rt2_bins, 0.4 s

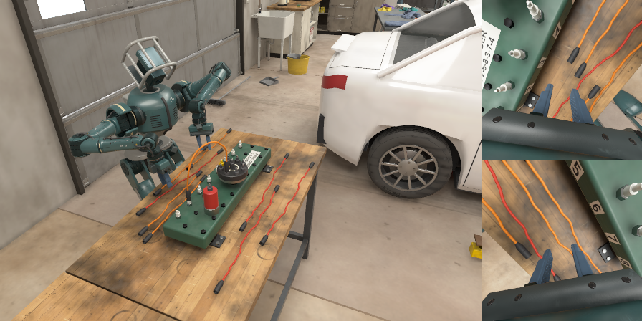R 476 -297 110, 19 9 -98, 98 -10 18, 36. L 433 -12 145, 19 -2 -98, -83 -54 -15, 32. Base. Camera 1547 -1019 990, -56 64 -53, 76 65 -2

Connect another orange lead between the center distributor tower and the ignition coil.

0 84 145 116 55 146 156 172 58 181 102 189 176 112 180 128 128 128
